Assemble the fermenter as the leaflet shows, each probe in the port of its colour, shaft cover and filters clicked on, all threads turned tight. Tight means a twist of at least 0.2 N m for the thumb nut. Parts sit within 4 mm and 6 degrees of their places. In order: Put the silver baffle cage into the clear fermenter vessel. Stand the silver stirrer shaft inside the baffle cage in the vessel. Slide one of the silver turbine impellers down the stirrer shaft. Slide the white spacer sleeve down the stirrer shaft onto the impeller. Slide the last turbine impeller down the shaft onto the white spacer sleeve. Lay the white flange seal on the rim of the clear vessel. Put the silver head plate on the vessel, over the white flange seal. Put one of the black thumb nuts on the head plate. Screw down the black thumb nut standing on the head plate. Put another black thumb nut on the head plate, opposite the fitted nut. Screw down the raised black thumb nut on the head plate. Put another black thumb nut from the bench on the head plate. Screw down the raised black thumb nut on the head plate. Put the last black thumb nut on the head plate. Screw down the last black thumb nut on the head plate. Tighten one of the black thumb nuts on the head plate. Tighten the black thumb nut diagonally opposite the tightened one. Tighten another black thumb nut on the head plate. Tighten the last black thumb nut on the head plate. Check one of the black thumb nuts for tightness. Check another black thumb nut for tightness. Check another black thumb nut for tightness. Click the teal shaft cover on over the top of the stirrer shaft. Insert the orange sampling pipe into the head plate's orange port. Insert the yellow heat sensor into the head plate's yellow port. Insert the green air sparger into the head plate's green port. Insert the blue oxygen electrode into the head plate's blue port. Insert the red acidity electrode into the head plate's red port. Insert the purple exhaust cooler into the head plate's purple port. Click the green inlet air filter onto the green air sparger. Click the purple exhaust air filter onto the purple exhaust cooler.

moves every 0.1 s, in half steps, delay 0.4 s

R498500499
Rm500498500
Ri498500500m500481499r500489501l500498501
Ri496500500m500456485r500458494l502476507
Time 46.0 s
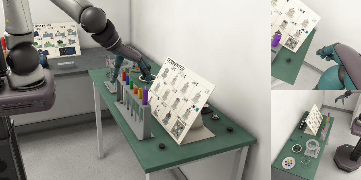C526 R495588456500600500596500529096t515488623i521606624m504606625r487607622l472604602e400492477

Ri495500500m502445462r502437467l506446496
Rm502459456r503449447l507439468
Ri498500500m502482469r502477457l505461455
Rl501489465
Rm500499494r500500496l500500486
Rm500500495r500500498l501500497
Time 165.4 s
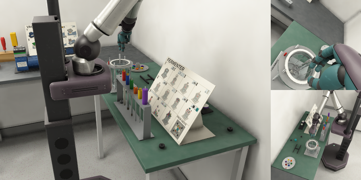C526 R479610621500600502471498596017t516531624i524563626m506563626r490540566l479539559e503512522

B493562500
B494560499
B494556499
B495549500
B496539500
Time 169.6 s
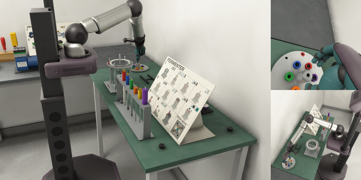C526 R504659714500600500505500600047t515516624i524578626m506578626r490540566l479539559e496552617

R498542499
R498534499i500494500m500494500
R498522499t500504500i500493500m500494500
Rt500504500i500493500m500494500
Rt500504500i500493500m500494500
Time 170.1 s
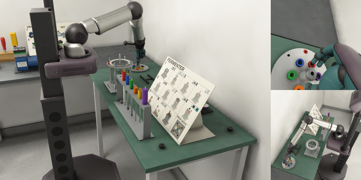C526 R504665714500600500505500600041t515519624i524575626m506575626r490540566l479539559e497555618

Rt500505500i500493500m500494500
R498500496t500499500i500498500m500494500
Rt500507498i499494498m500497498
Rt502521494i498488496m499491496r500500497l500501498
Rt503534488i497482494m499486493l501500497
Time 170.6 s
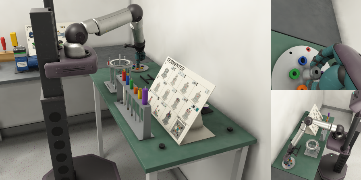C526 R504669714500600500505500600027t515524625i524566626m506565626r490540566l479539559e497559620

Rt504535486i497480492m499484492r500500497l501500497
Rt505535486i496479492m500483492r500500497l501500497
Rr500500497
Rr500500497l500500498
Rr500500497l500500498
hold
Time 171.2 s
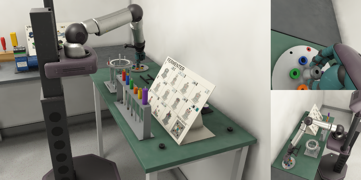C526 R504669714500600500505500600023t514526624i525564626m506564625r490540563l479539556e497559620

R498494499r500501497l500501498
R500492497
R495490496
R485490490
R470490483m498483492r499501499l500501499
R452490476
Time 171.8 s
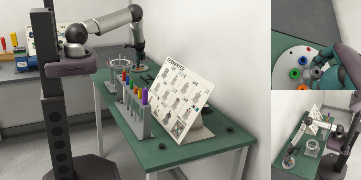C526 R504669714500600500505500600023t514526624i524564626m507564625r490540558l479540553e497559620

R438490472
R429490467502502501500t507534486r500502499l500501500
R424490466
R423492465
R424490466
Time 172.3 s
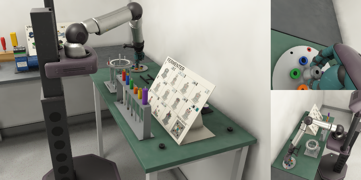C526 R501669712500600500505500600023t514527624i524564626m505564625r490541556l478541551e496556620

R424492466
R424492463
R424490463500502500500e426452543
R424490463t504533487
R423492465
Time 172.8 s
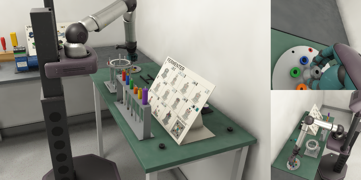C526 R488669706500600500506500600023t515527624i524565626m505564625r490543556l478542551e487545626

R423492465500502500500
R423492465
R424492463
R426490465
R426492465
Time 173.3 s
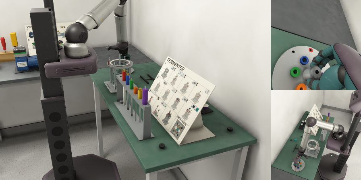C526 R474669699500600500507500600023t516527624i524565626m505564625r490543556l478542551e474537634

R424492463500502500500
R424492463
R423492465
R426492465
R426492465t503534487
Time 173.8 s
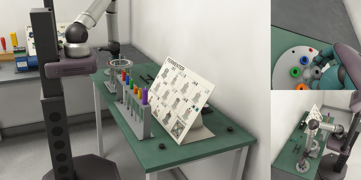C526 R461669693500600500508500600023t515527624i524565626m505564625r490543556l478542551e462532640

R426492465
R433492468500502500500
R440492472
R451492478
R463492482
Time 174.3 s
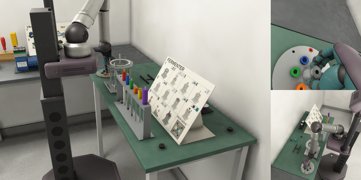C526 R447668686500600500509500600023t515527624i524565626m505564625r490543556l478542551e450530644

hold
R485492493
hold
hold
hold
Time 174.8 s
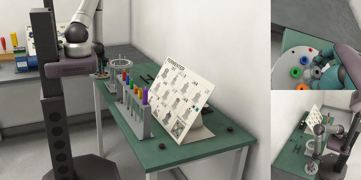C526 R437668681500600500510500600023t515527624i524564626m505564625r490543556l478542551e442529646

hold
Rt501518495i499489497m501491497
R497494500t500499500i500499500m500499500
Rt500498500i500502500m500502500
R496494499t500496500i499504500m499504500
R497476500t500492499i500511499m500510499r500499502l500499501
R498456499t501483499i500517499m501519499r500496503l501498505
R498444499t501488500i500513500m501514500r500499505l500499503
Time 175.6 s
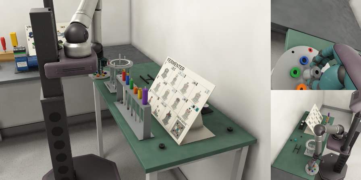C526 R436668680500600500510500600024t515526624i524565626m505565626r490543556l478542551e441529646

R500444497t500494500i500507500m501507500r500499503l501499505
R500460497t500501500i500501500r500501505l501499504
hold
Rr500501503l500499502
Rm501500500r500500502l500500501
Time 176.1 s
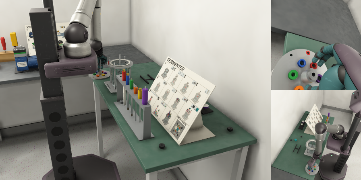C526 R435663681500600500509500600056t515511624i524581626m505582625r490540559l478540555e440524643

Rl500500501
hold
Rr500499501
Rt500494501i500508499m500503500r500499502
Rt499479499i499524495m499516498r499500513l501499504
Rt499465492i498537488m499529493r497523541l499507529
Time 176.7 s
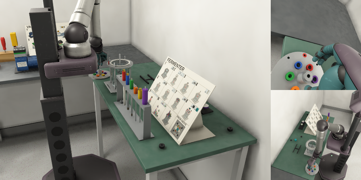C526 R435658680500600500509500600056t515511624i524582626m507583625r490541565l478539559e439520639

Rt498463485i497536484m498536487r496566545l494540545
Rt499473485m498531486r498586523l488577525
Rt500486489i499512492m499519490r500561501l490575498
Rt502494494m499509494r502525492l496544482
Rr501511494l501516486
R497498497501502498500t501504503i500494505m500493505r500499503l504493506
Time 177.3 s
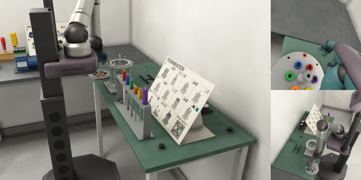C526 R435658680500600500509500600096t513473615i521622612m505617616r487581615l475559601e439520639

R493498496508518496500t500512510i500488510m500488510r500492508l503488510
R485498496515536494500t500512509i500488510m500489510r500489509
R481498495522554492500t500511507i500487509m500488508r500488508
R479498493527562489500i500493504m500494503r500495503
R479498491529568487500t500504502i500493503m500494503r500495503e375532526
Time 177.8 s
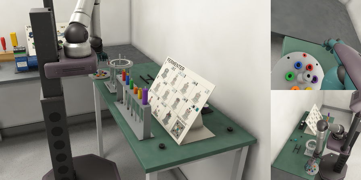C526 R435658681500600500510500599096t515466609i521626610m504626612r488625609l471616594e439520639

R480498489529570487500t500503502i500497502m500497502
R479498491529570487500t500504503
R478500489529570487500t500503501i500496502m500497501
R476504491529570487500t500497498i500499500m500499501
R476512491527568486500t500501501l500502499
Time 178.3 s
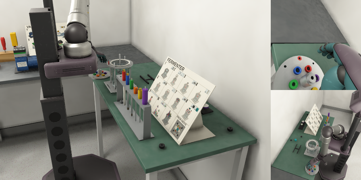C526 R432658681507599514544484588096t515480618i521611621m504612622r488612619l473605602e422523643

R479524491522556489500t500501501
R484534492515542491500l499502498
R491528492l499503498
R495518496504512498500
hold
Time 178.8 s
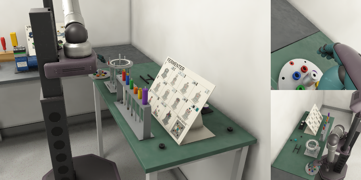C526 R428659680524594526576465555096t515481620i521609622m504610623r488611619l473606601e404532647

hold
R501500498
hold
hold
hold
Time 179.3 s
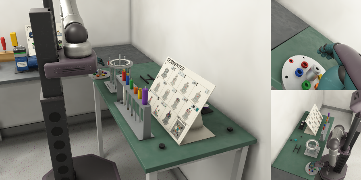C526 R427663679530591527582461542096t515483621i521610622m504610623r488611619l472608600e399540650

R503498500
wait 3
R501500498
hold
hold
R501516498
R500534497
R500546497
R500548497
R500544497
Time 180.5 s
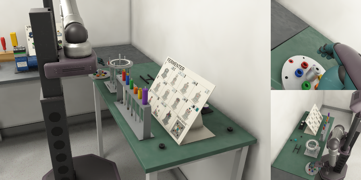C526 R427663680530592527582461542096t515483621i521610622m504610623r488611619l472608600e399540650

R500538497e485540511
R500526497502502501500
hold
hold
R501502498500500500500
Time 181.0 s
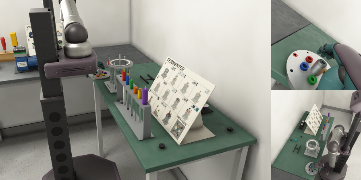C526 R427671679530592527582461542096t515483621i521610622m504610623r488611619l472608600e398548653

hold
Rt500505503i500497503m500495502r500495502l500493504
hold
Rt500506502i500496502m500495501r500495502l500495503
Rt500501501i500497502m500496501r500497501l500495503
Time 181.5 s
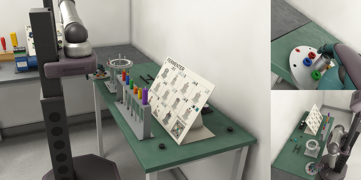C526 R427674679530592527582461541096t515483621i521610622m504610623r488611619l472608600e396551654

Rm500495500r500494500l500495502
Rt500499500i500498501m500495500l500496502
Ri500497501m500501500r500496500
Rr500495500l500489502
Rt500517504i500495501m500495500r500499500l500504498
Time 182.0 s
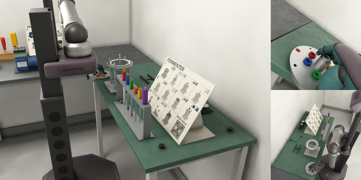C526 R427674679530592527582461541096t515487623i521605624m504604625r488605622l472597606e396551654

Rt501533505i499488503m500490500
Rt501545503i499481503m500486500r500497501
Ri499483503r500491501
Rt501543502i498482503m501480500l500498501
Ri498494501m501476500r502489501
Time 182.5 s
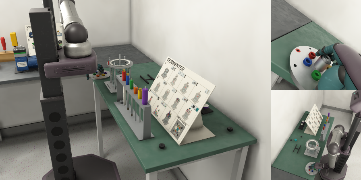C526 R427674679530592527582461541096t515489623i521601625m504602625r488599621l472593607e396551654

Ri498499500m502475500r503488501
Rt498540500i498501499m502474499
Ri498505499
hold
hold
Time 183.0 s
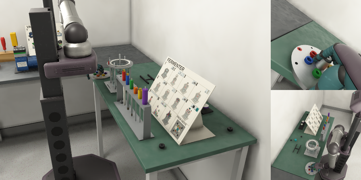C526 R426674679529592526582462542083t517496625i522583629m503605625r485599621l472597606e396551654

R506498499t496539500m502473500r504488501
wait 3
Rt495539500r505487501
hold
hold
R506494499501500496500t494538500i498506499m501472500
R503488500501500493500
R503482500500500490500
R503476500499500492500
R503470500499500492500t493539500i498507499
R501464498499500492500t501542500i499497500m501481500r502495500
R498458499498500493500
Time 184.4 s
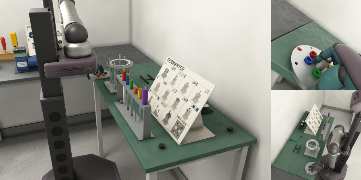C526 R427674679530592526582461541083t516496625i521582629m503605625r486598622l472596606e396551654

R497444497496500492500
R497442497496500492500
R497446497496500492500
R498462499
R500474497
